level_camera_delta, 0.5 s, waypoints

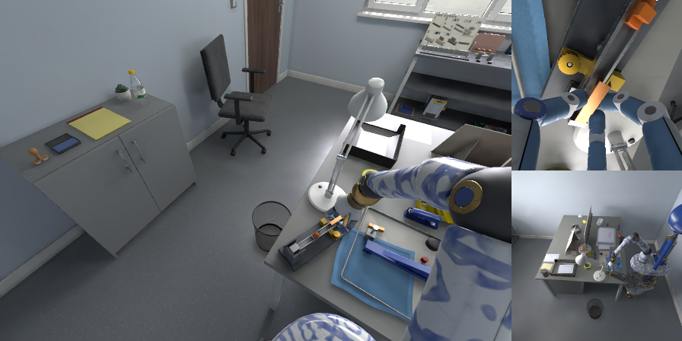R 288 682 423, -11 97 20, -51 -23 83, 13, tips 0 -18 147, 9 7 146, -11 7 146. Base. Head 31 46. Camera 764, 0 72 70, 100 0 0

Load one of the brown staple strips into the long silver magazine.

R500504500500500500487t500504498i499496499m500497499 B500500500
